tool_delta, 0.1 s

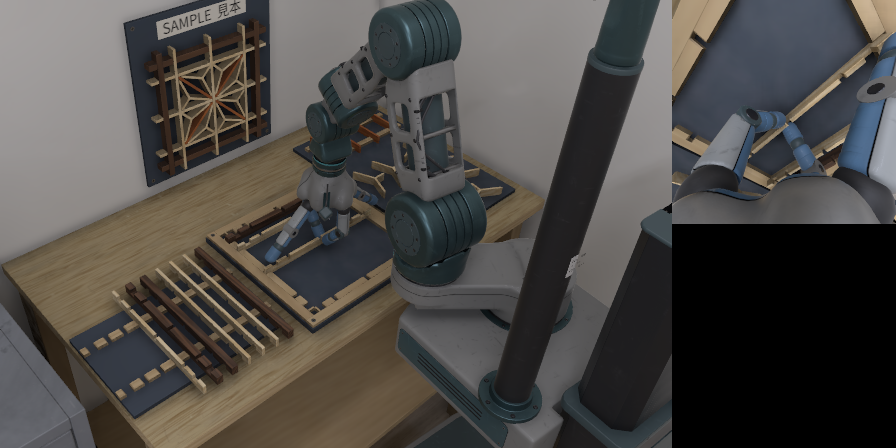R 19 927 1077, -2 100 2, -68 -3 73, 1, tips 0 -10 156, 129 0 133, 0 11 157, -129 0 133. Base. Camera 1759, 3 64 77, 100 -5 0

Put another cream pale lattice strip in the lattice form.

R500500500500500500499t500501499i500500500m500499498r500500500 B500500500
